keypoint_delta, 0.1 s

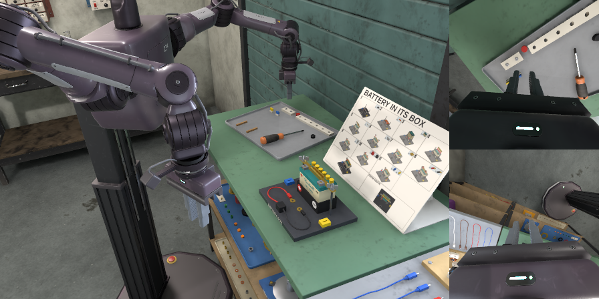R -97 524 593, -1 100 1, -73 -1 69, 21. L 227 704 1559, 0 100 0, -10 0 -99, 21. Base. Camera 814, -4 52 85, 100 8 0

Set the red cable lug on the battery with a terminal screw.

R496495510500499498500500498 L496502509501499498501500498 B476536471
